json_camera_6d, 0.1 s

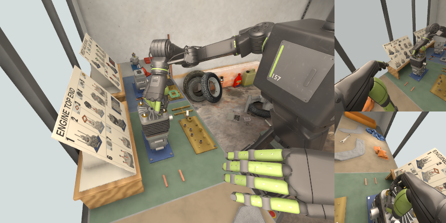R -15 0 591, 15 77 62, -37 62 -69, 7, tips 19 31 107, 19 60 109, 6 45 63, -10 43 56, -22 42 51. L 175 102 277, -15 35 92, 97 23 7, 96, tips 8 30 114, 22 -117 119, 4 -118 124, -14 -119 117, -38 -123 85. Base. Camera 623, -4 -76 -65
{"right": {"position": [-0.015, 0.000, 0.591], "rotation": [0.916, 0.124, -0.381, -0.371, 0.624, -0.688], "gripper": 0.007, "thumb": [0.019, 0.031, 0.107], "index": [0.019, 0.060, 0.109], "middle": [0.006, 0.045, 0.063], "ring": [-0.010, 0.043, 0.056], "little": [-0.022, 0.042, 0.051]}, "left": {"position": [0.175, 0.102, 0.277], "rotation": [0.191, -0.905, 0.379, 0.970, 0.234, 0.071], "gripper": 0.096, "thumb": [0.008, 0.030, 0.114], "index": [0.022, -0.117, 0.119], "middle": [0.004, -0.118, 0.124], "ring": [-0.014, -0.119, 0.117], "little": [-0.038, -0.123, 0.085]}, "base": [0.000, 0.000, 0.000]}

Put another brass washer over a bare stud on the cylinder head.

{"right": {"position": [-0.015, 0.000, 0.591], "rotation": [0.916, 0.124, -0.381, -0.370, 0.624, -0.688], "gripper": 0.015, "thumb": [0.018, 0.025, 0.108], "index": [0.018, 0.067, 0.109], "middle": [0.006, 0.044, 0.064], "ring": [-0.010, 0.042, 0.056], "little": [-0.021, 0.041, 0.051]}, "left": {"position": [0.175, 0.102, 0.277], "rotation": [0.191, -0.905, 0.380, 0.970, 0.234, 0.070], "gripper": 0.096, "thumb": [0.008, 0.030, 0.114], "index": [0.022, -0.117, 0.119], "middle": [0.004, -0.118, 0.124], "ring": [-0.014, -0.120, 0.117], "little": [-0.037, -0.124, 0.085]}, "base": [0.000, 0.000, 0.000]}
